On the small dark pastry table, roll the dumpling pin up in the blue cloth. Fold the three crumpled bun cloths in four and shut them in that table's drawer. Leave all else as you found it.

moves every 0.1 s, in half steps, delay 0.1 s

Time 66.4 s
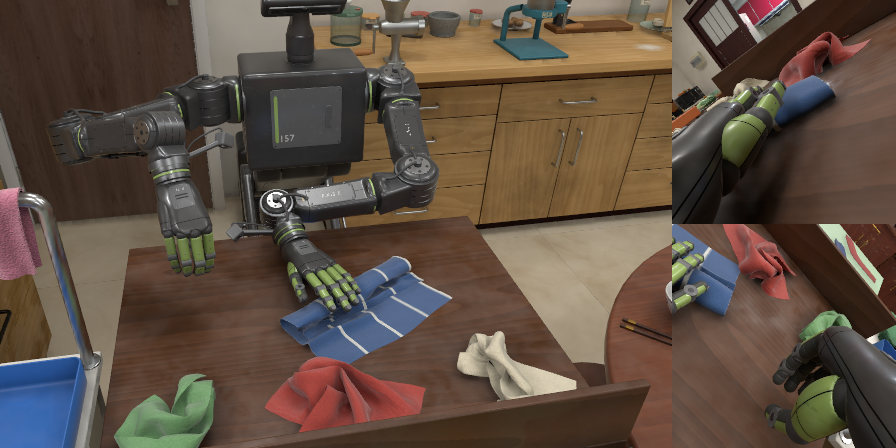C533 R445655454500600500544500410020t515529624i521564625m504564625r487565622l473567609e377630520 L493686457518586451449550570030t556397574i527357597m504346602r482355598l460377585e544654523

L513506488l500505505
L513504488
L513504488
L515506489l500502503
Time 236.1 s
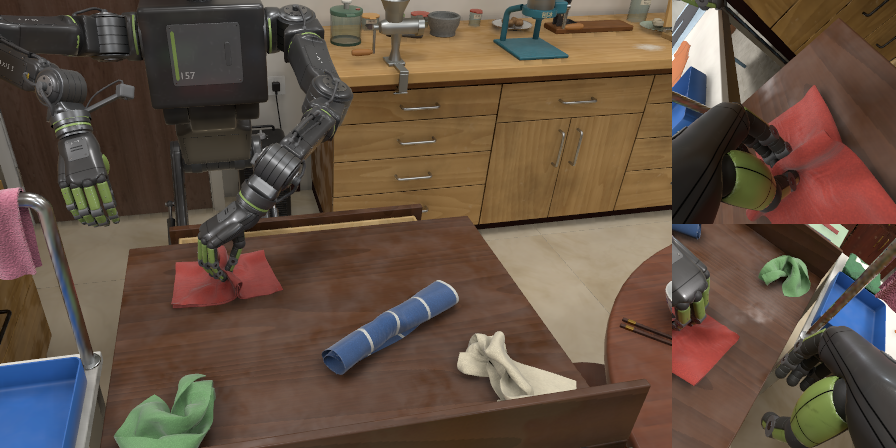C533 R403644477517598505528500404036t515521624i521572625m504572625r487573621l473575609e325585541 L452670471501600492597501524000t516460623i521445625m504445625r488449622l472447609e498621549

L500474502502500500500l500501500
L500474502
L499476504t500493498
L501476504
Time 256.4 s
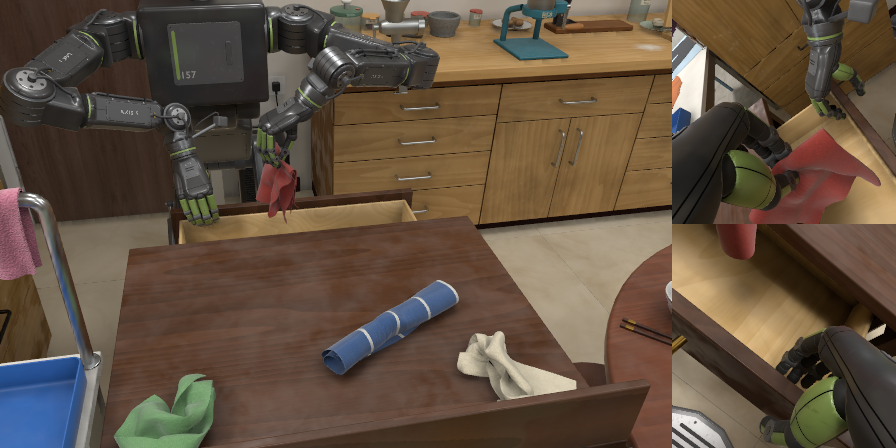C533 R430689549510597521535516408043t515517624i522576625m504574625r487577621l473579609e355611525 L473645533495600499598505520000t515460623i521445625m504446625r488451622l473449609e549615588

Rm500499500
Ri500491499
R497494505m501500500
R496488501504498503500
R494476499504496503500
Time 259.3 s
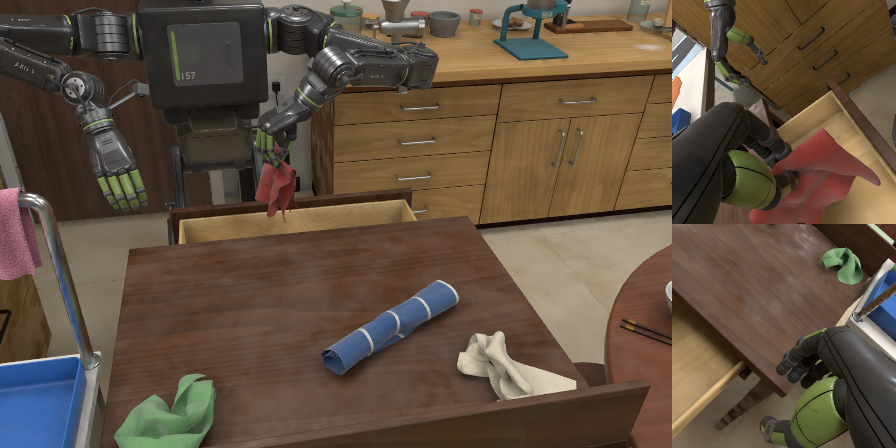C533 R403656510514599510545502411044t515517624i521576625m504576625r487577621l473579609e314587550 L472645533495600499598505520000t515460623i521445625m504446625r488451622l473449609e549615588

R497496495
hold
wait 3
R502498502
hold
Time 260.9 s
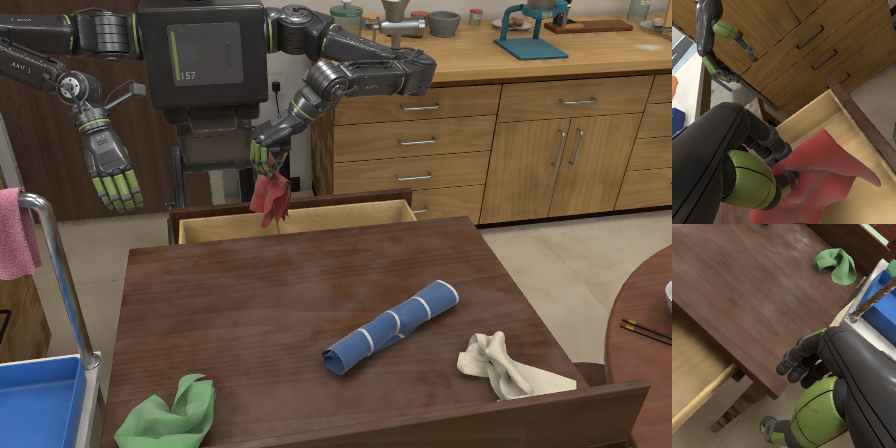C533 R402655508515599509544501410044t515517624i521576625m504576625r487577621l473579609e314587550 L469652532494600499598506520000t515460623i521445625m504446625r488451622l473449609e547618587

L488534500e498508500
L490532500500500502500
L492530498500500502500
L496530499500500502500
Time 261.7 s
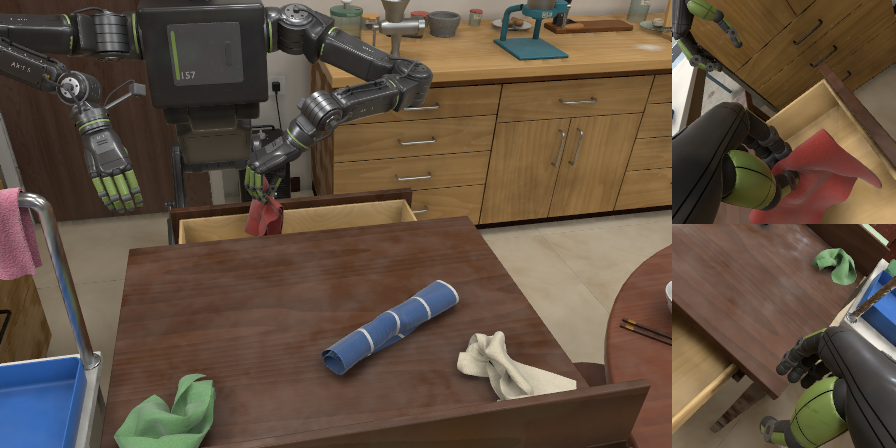C533 R402655508515599509544501410044t515517624i521576625m504576625r487577621l473579609e314587550 L465666530491600498598509520000t515460623i521445625m504446625r488451622l473449609e546624586

L500526502
L500526502500500502500
L500526502
L504524503500500502500
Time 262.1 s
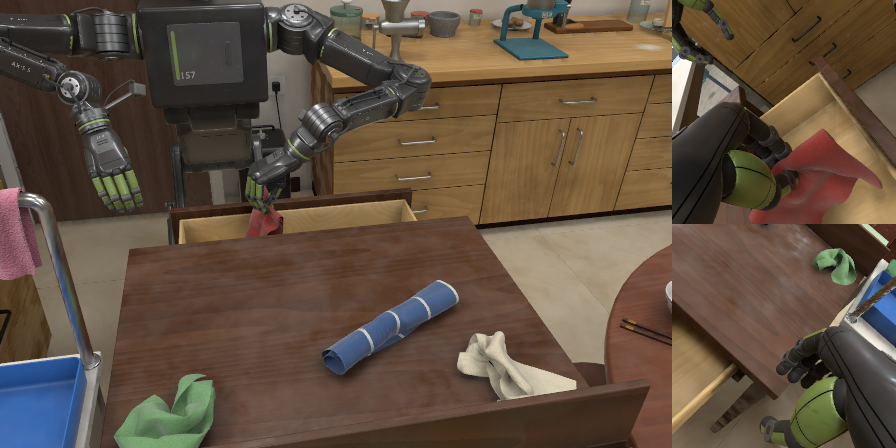C533 R402655508515599509544501410044t515517624i521576625m504576625r487577621l473579609e314587550 L465672530490599498598510519000t515460623i521445625m504446625r488451622l473449609e545627587

L509524504499500504500
L518524504
L525522505500500502500
L529520508497500504500
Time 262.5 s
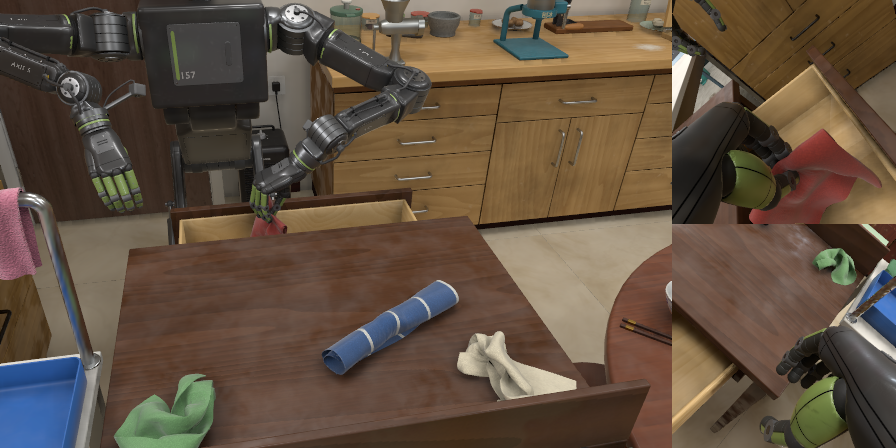C533 R402655508515599509544501410044t515517624i521576625m504576625r487577621l473579609e314587550 L468678531488599498597512519000t515460623i521445625m504446625r488451622l473449609e546629590

L529520508
L529518508500500502500
L527516507500500502500
L527516507499500504500
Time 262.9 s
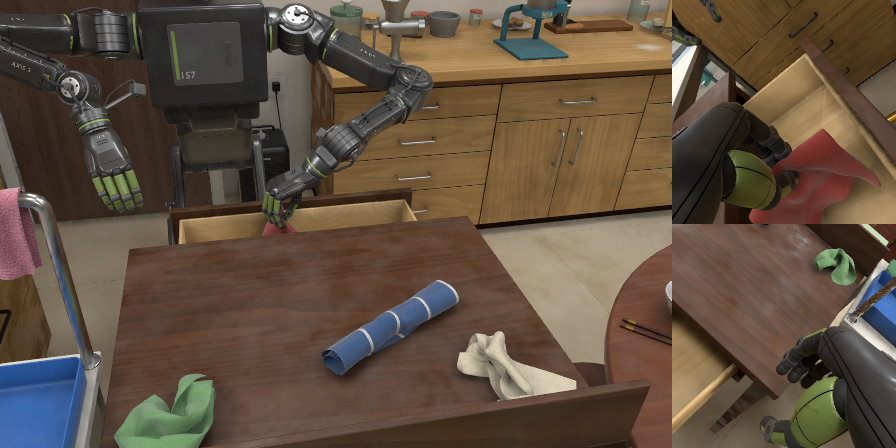C533 R402655508515599509544501410044t515517624i521576625m504576625r487577621l473579609e314587550 L474682532486599497597514519000t516460623i521445625m504446625r488451622l473449609e548630595

L527514507
L518508504
hold
hold
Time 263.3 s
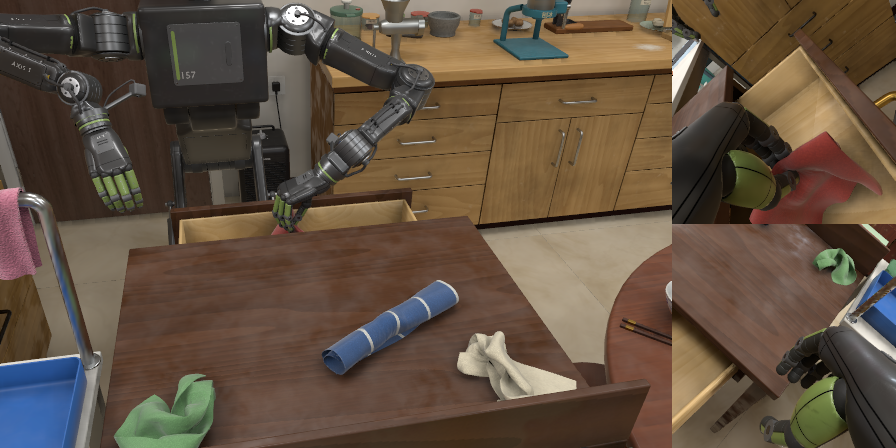C533 R402655508515599509544501410044t515517624i521576625m504576625r487577621l473579609e314587550 L478685533484599497597516519000t516460623i521445625m504446625r488451622l473449609e549631598

hold
hold
hold
hold
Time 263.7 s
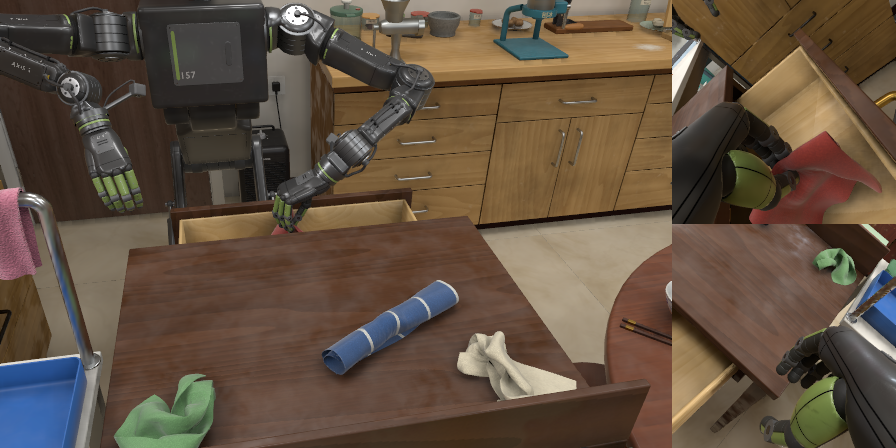C533 R402655508515599509544501410044t515517624i521576625m504576625r487577621l473579609e314587550 L478685533484599497597516519000t516460623i521445625m504446625r488451622l473449609e549631598

hold
L511504504500500502500
L525510507
L531514508499500504500
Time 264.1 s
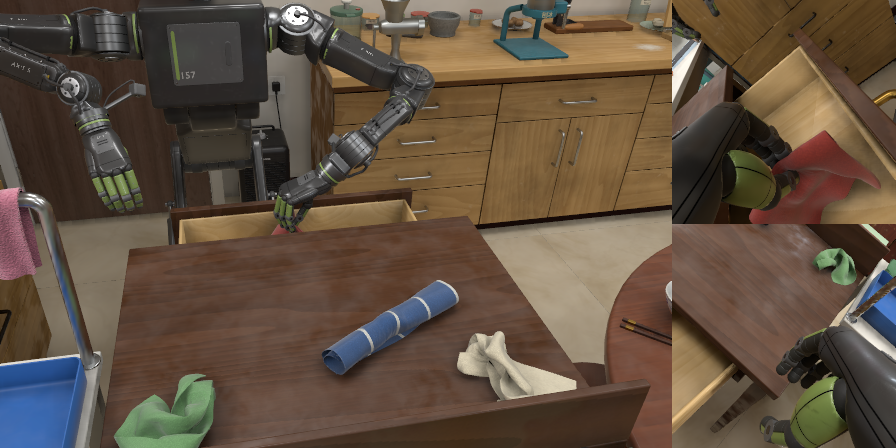C533 R402655508515599509544501410044t515517624i521576625m504576625r487577621l473579609e314587550 L480686533484599496597517519000t516460623i521445625m504446625r488451622l473449609e549631599

L531514508
L531512508499500504500
L531512508e507494516
L531512508500500502500e505494513
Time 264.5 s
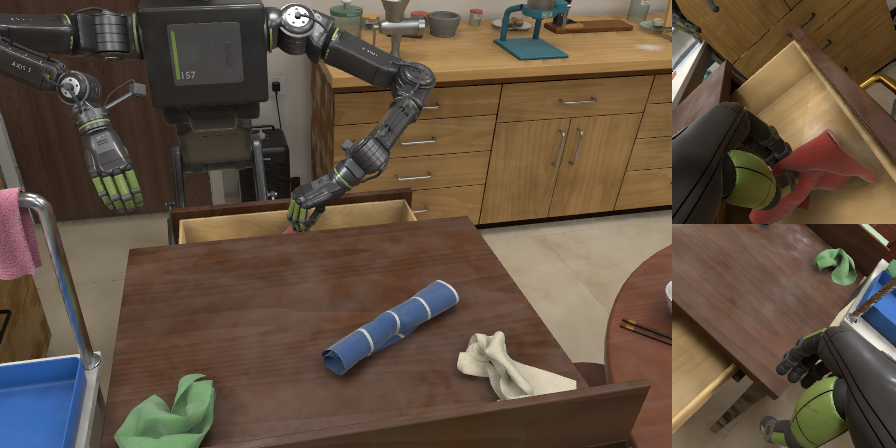C533 R402655508515599509544501410044t515517624i521576625m504576625r487577621l473579609e314587550 L486689534481598496596520519000t516460623i521445625m504446625r488451622l473449609e550631603

L531512506500500502500e504498513
L529512506499500504500e504500513
L529514508
L529514510500500502500
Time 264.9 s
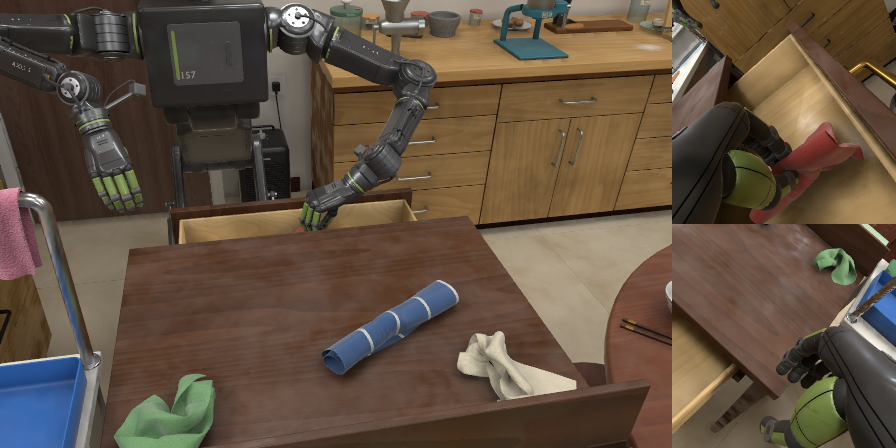C533 R402655508515599509544501410044t515517624i521576625m504576625r487577621l473579609e314587550 L493692535479598496596522519000t516460623i521445625m504446625r488451622l473449609e551630606

L529512508500500502500
L529512508499500504500
L531512506
L531512508499500504500
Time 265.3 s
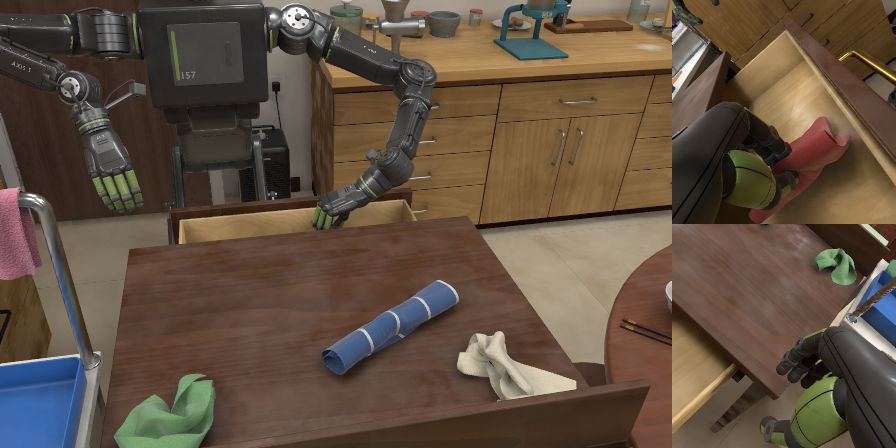C533 R402655508515599509544501410044t515517624i521576625m504576625r487577621l473579609e314587550 L499695537476597495595524519000t516460623i521445625m504446625r488451622l473449609e552631608

L529512508
L529512508500500502500
L531508506500500502500
L531508508500500502500
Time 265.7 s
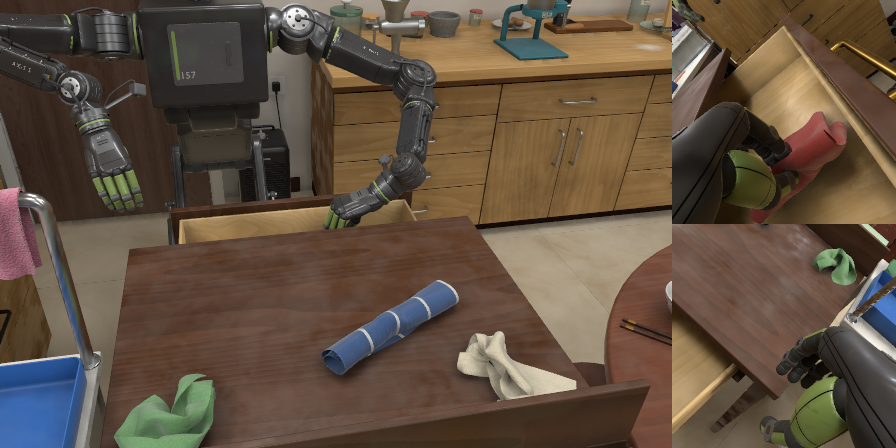C533 R402655508514599509544501410044t515517624i521576625m504576625r487577621l473579609e314587550 L506698538474596495595526519000t516460623i521445625m504446625r488451622l473449609e552632610

L529508508
L531508508
L531506508
L527504507
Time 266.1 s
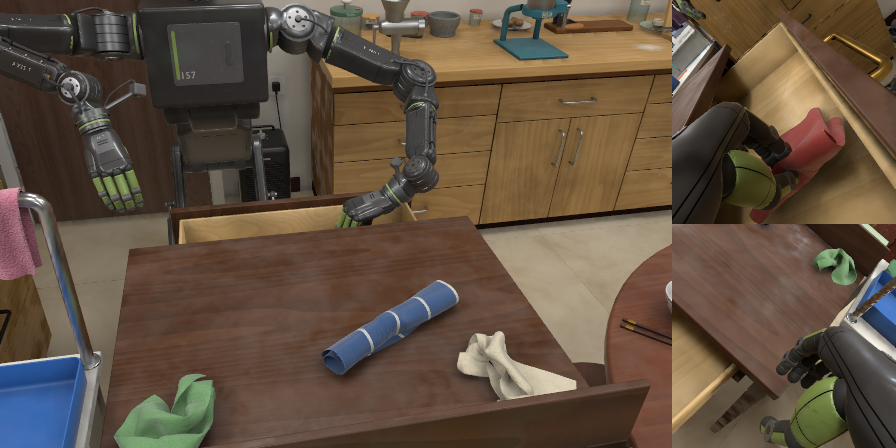C533 R402655508514599509544501410044t515517624i521576625m504576625r487577621l473579609e314587550 L513700540473596495594527519000t516460623i521445625m504446625r488451622l473449609e552632611

L523504507
L519504506500500500500
L513502505
hold
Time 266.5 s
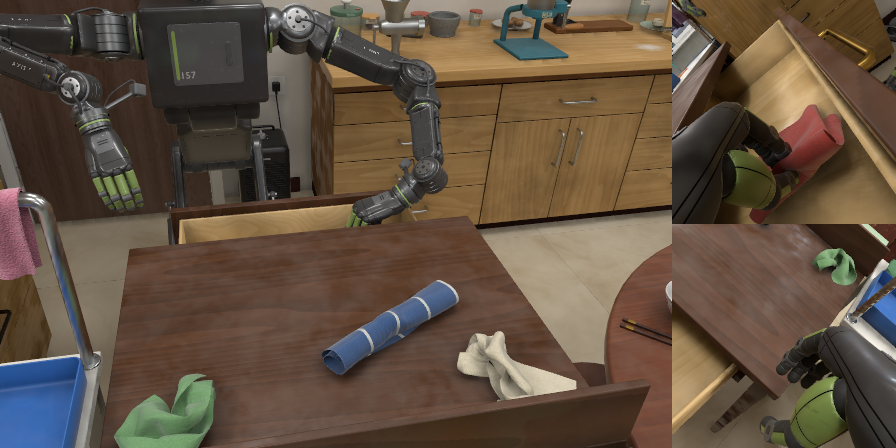C533 R402655508514599509544501410044t515517624i521576625m504576625r487577621l473579609e314587550 L518701541473596495594528519000t516460623i521445625m504446625r488451622l473449609e552632612

hold
L500496502
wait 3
L500500500500500498500
L500500500501500494500
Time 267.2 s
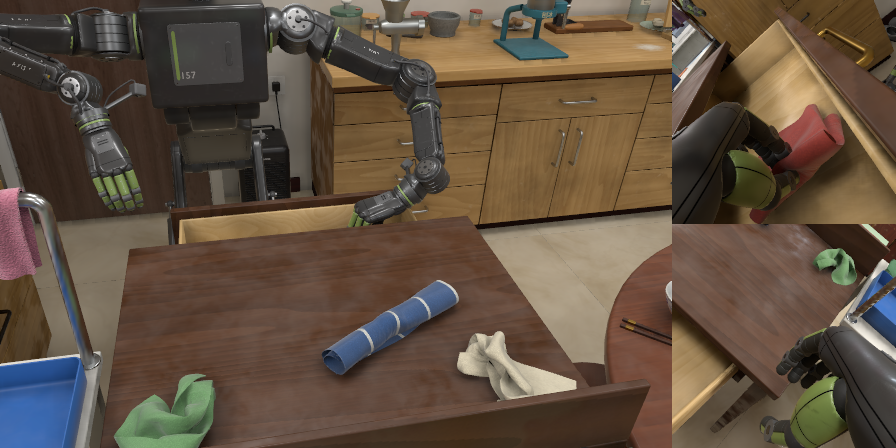C533 R402655508514599509544501410044t515517624i521576625m504576625r487577621l473579609e314587550 L518701541473596495594527519000t516460623i521445625m504446625r488451622l473449609e552632612

L500502502502500492500
L500502502502500490500
L500502502
L500498502499500496500
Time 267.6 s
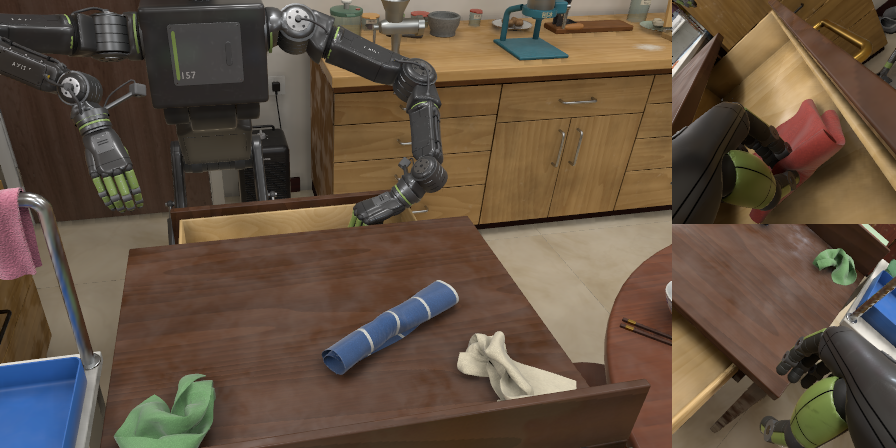C533 R402655508514599509544501410044t515517624i521576625m504576625r487577621l473579609e314587550 L519702541479598496596522519000t516460623i521445625m504446625r488451622l473449609e552632612

L500498502
L498498502500500500500
hold
hold
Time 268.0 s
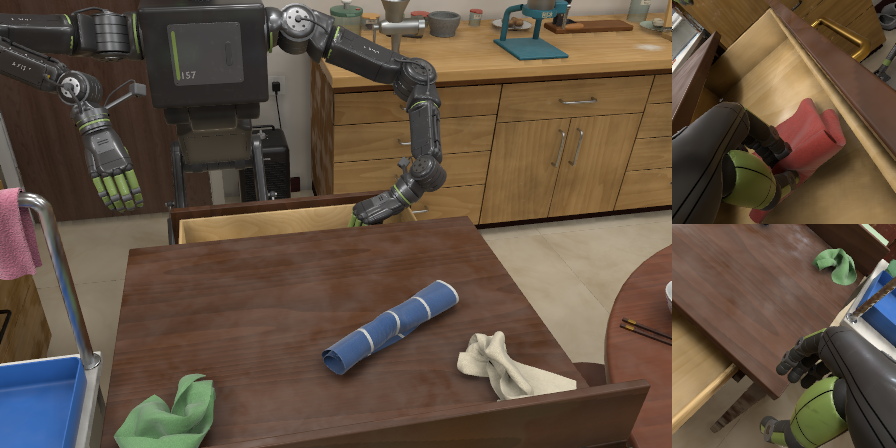C533 R402655508514599509544501410044t515517624i521576625m504576625r487577621l473579609e314587550 L519702541480598496596521519000t516460623i521445625m504446625r488451622l473449609e552631612

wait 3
Lt500498499i500501499m500498500r499495501l498495501
Lt500513501i500487501m500486501r498483502l496483503
Lt499527501i500479500m500478500r500473501l499470501
Lt500529501i500476500m500476500r500472499l501475499
Li500482499m500483499r501482498l502484498
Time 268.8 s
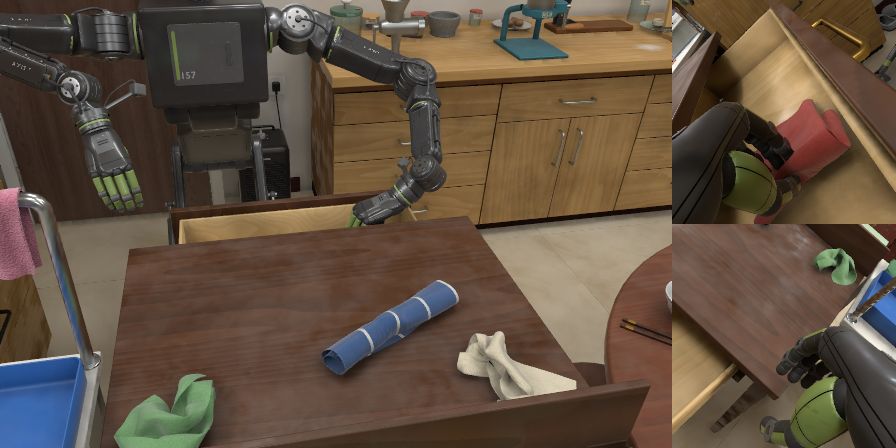C533 R402655508514599509544501410044t515517624i521576625m504576625r487577621l473579609e314587550 L519702541479598496596521519023t515471624i521434626m504433626r487435624l469432612e552631612

Lr500490498l502491498
Lt500503500i500496500
hold
hold
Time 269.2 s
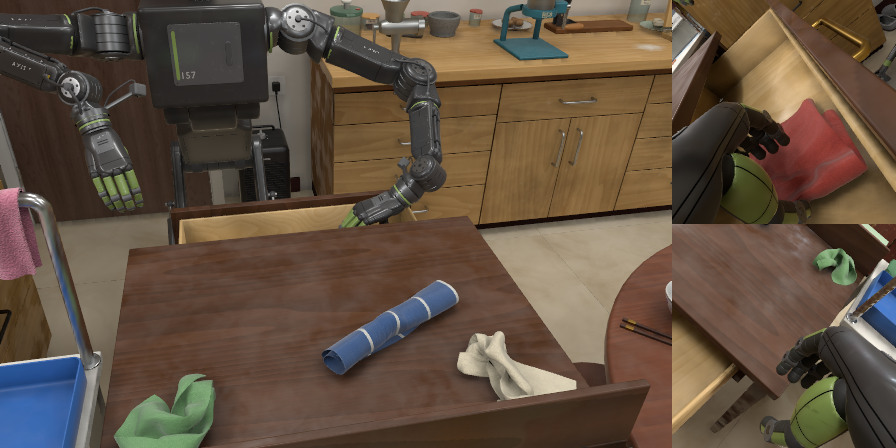C533 R402655508514599509544501410044t515517624i521576625m504576625r487577621l473579609e314587550 L519702541479598496596521519059t515491624i521416625m504416625r487416622l472414609e552631612

hold
hold
L500498502
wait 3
L502492502500500498500
L505486503501500496500
L509478504501500494500
L511472504501500494500e509476506
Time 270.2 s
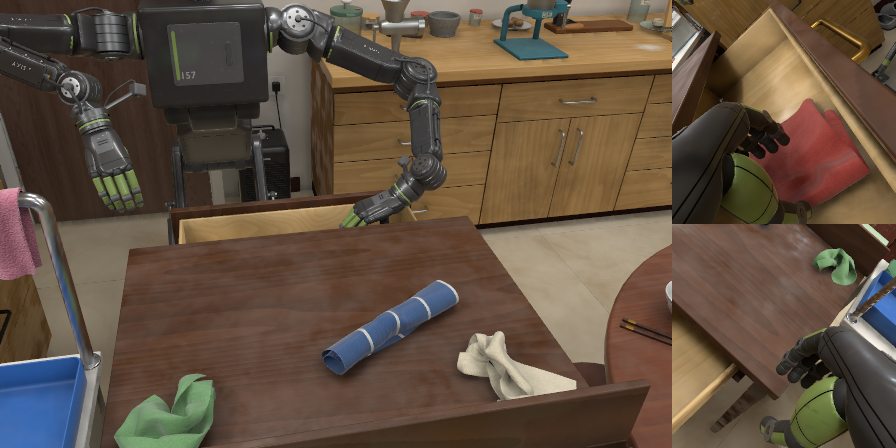C533 R402655508514599509544501410044t515517624i521576625m504576625r487577621l473579609e314587550 L519701541481598496596520519060t515491625i521416625m504416625r487415621l473413609e553631612

L509468504502500492500
L504464503502500492500
L500462502502500492500
L498462500502500492500
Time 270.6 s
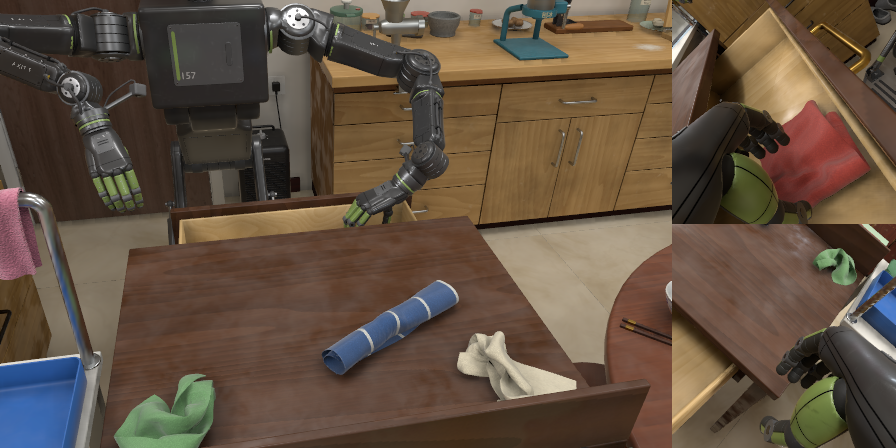C533 R402655508514599509544501410044t515517624i521576625m504576625r487577621l473579609e314587550 L522695542486599497597514519060t515491625i521416625m504416625r487415621l473413609e554626614

L496462499501500494500
L494460501501500494500
L494460501501500494500
L494460499501498494500
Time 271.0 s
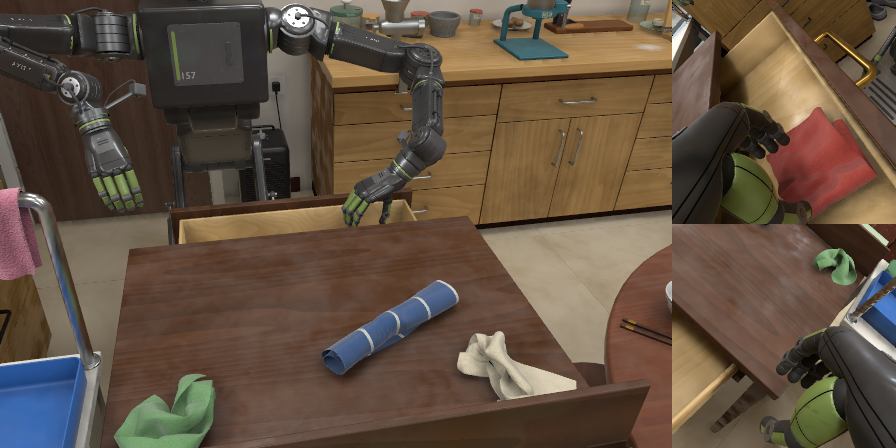C533 R402655508514599509544501410044t515517624i521576625m504576625r487577621l473579609e314587550 L521687541491600498598509519060t515491625i521416625m504416625r487415621l473413609e555622615

L494462499501498494500
L492462500501498496500
L490464498501496496500
L488464498
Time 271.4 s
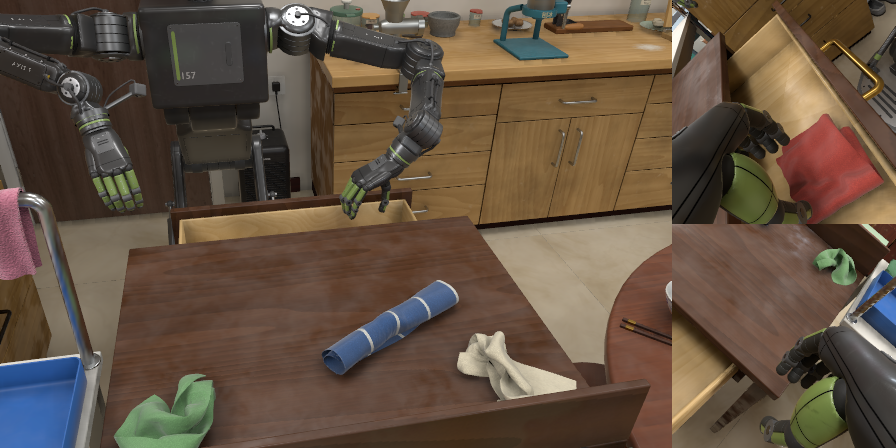C533 R402655508514599509544501410044t515517624i521576625m504576625r487577621l473579609e314587550 L520679541495600499598505521060t515491625i521416625m504416625r487415621l473413609e556620615

L486464497500496498500
L487464495500494498500
L485464495500494498500
L483466494500496498500
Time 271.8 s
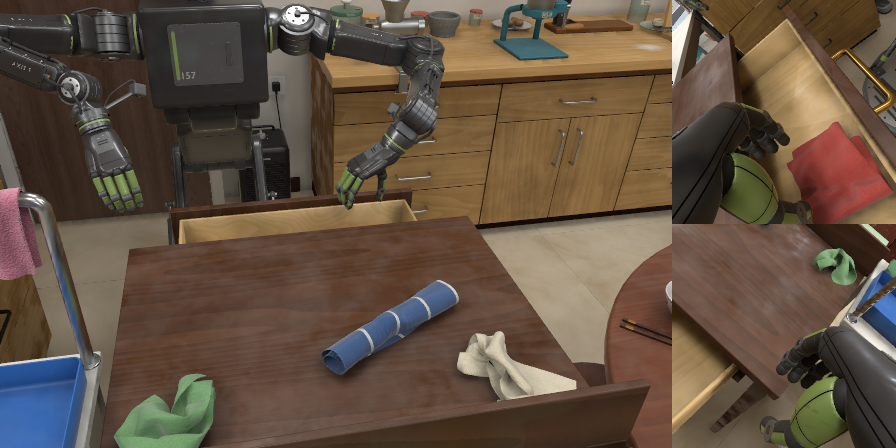C533 R402655508514599509544501410044t515517624i521576625m504576625r487577621l473579609e314587550 L518672540498600499597503524060t515491625i521416625m504416625r487415621l473413609e556618615

L483468494500496498500
L483472494500496498500
L487476495
L490484498500498498500
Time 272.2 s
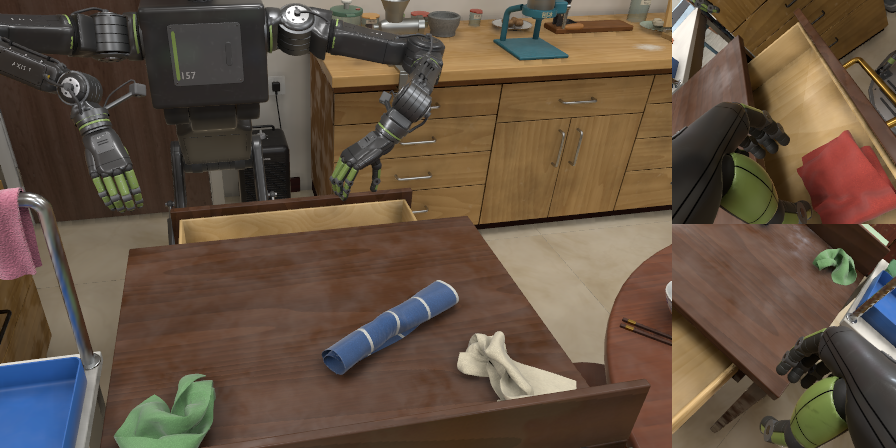C533 R402655508514599509544501410044t515517624i521576625m504576625r487577621l473579609e314587550 L515666539499600500596501527060t515491625i521416625m504416625r487415621l473413609e556617614

L494490501
hold
hold
hold
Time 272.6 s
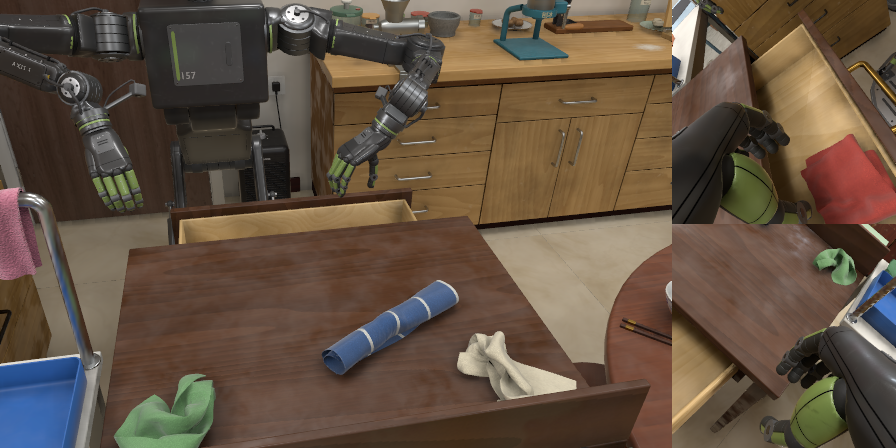C533 R402655508514599509544501410044t515517624i521576625m504576625r487577621l473579609e314587550 L513664538500600500596500528060t515491625i521416625m504416625r487415621l473413609e556617614

B503500500
B513500500
B527500500
B540500499
B549500499
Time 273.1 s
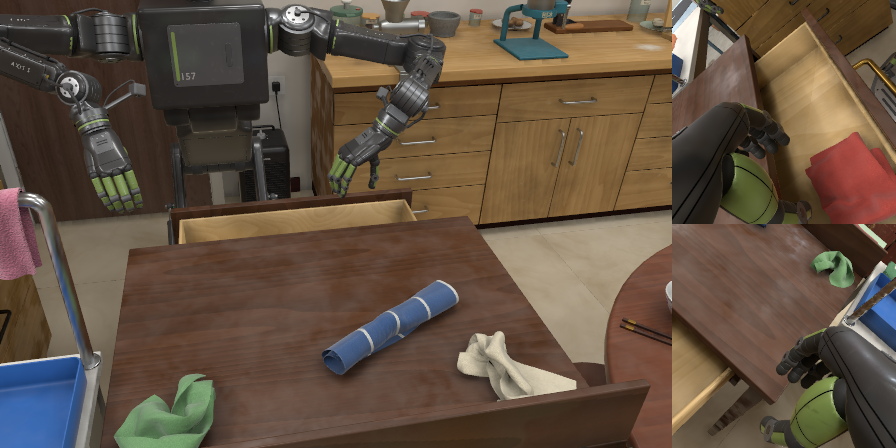C533 R403654505515599508544500410044t515517624i521576625m504576625r487577621l473579609e315587545 L514663535500600499596500528060t515491625i521416625m504416625r487415621l473413609e557617608

L500502492 B553500499
B551500500
B544500499
B533500499
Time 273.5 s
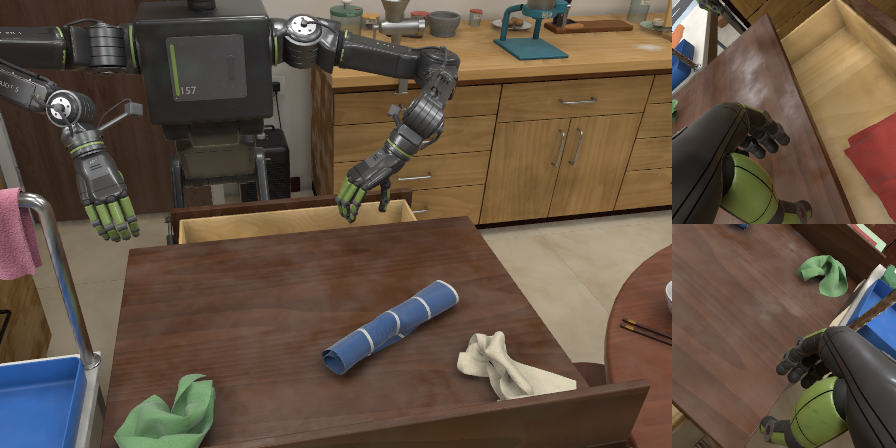C533 R407656481514599509544502410044t515517624i521576625m504576625r487577621l473579609e319587524 L518664511500600500596500528060t515491625i521416625m504416625r487415621l473413609e562617587

B519500500
hold
hold
hold
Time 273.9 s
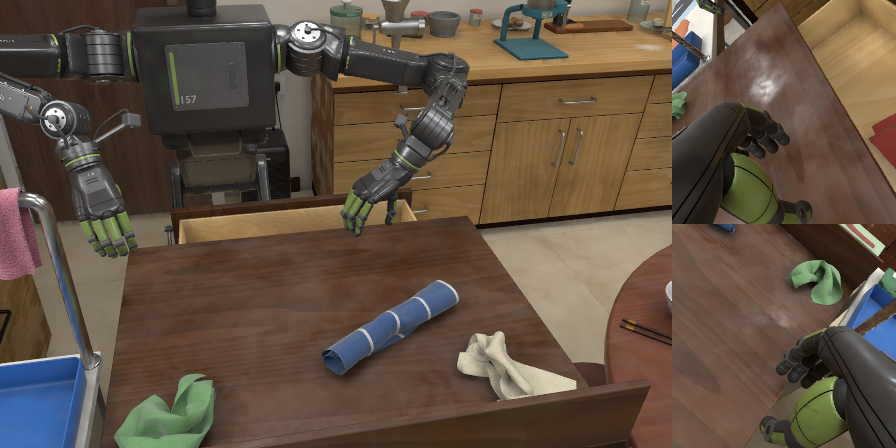C533 R409655472514599509544502410044t515517624i521576625m504576625r487577621l473579609e320587515 L520664502500600500596500528060t515491625i521416625m504416625r487415621l473413609e564616578

hold
hold
hold
hold
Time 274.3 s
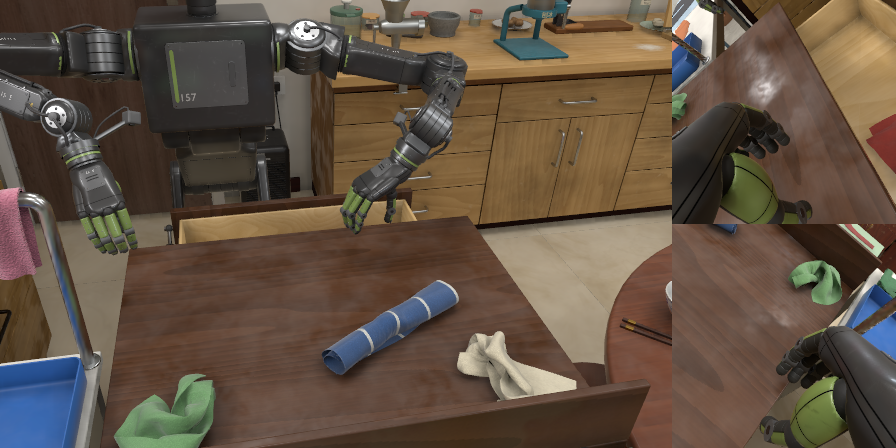C533 R409655473515599509544501410044t515517624i521576625m504576625r487577621l473579609e321587515 L520664503500600500596500528060t515491625i521416625m504416625r487415621l473413609e563617578

hold
L493492495500496502500t500496500i500503500m500503500r500504500l500504500
L485486481499490504500t500492500i500508500m500508500r500509500l500508500
L478480465499484506500t500494500i500502500m500501500r500506500l500505500
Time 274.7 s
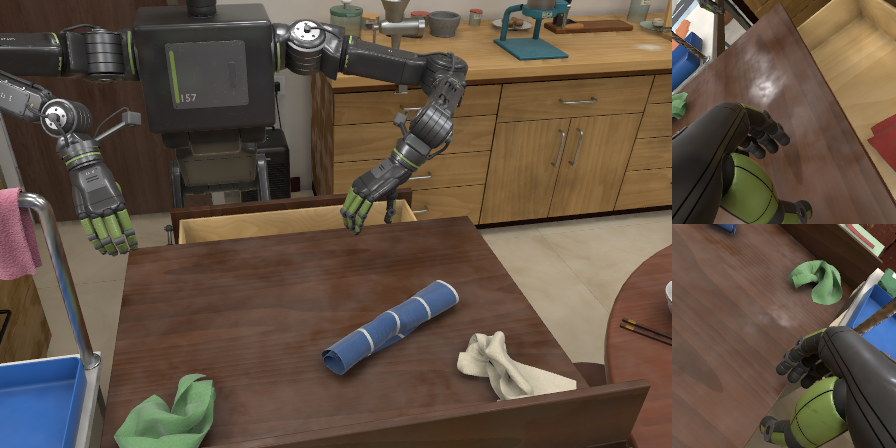C533 R409655473514599509544501410044t515517624i521576625m504576625r487577621l473579609e321587515 L520663502499600500596500529059t515490625i521416625m504417625r487416621l473414609e563617577

L472476456498480508500i500504500m500503500r500504500l500503500
L463474450498476512500t500496500i500505500m500505500r500505500l500505500
L460472445498474512500i500505500m500505500
L458474443498474512500t500496500i500505500m500505500
